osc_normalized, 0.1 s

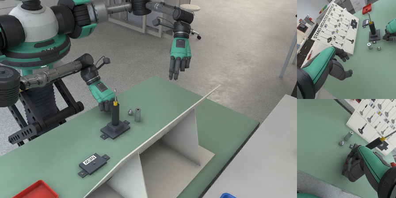R 404 71 5, 3 6 -100, 100 0 3, 3, tips 18 33 106, 18 59 108, 7 44 67, -10 41 59, -22 40 54. L 566 263 173, 1 -1 -100, -58 82 -2, 38, tips 15 -20 124, 24 -73 125, 6 -73 125, -9 -40 66, -21 -39 60. Base. Camera 1066 -528 656, -51 66 -55, 76 64 6

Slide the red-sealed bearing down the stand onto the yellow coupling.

[0.017, -0.007, 0.122, 0.000, 0.000, 0.000, 0.99, 0.000, 0.000, 0.000, 0.000, 0.000, 0.000, 0.000, 0.000, 0.000, 0.000, 0.000, 0.000, 0.000, 0.000, 0.000, 0.000, 0.000, 0.000, 0.000, 0.000, 0.000, 0.21, 0.000, 0.000, 0.000, 0.000, 0.000, 0.000, 0.000, 0.000, 0.000, 0.000, 0.000, 0.000, 0.000, 0.000, 0.000, 0.000, 0.000, 0.000]
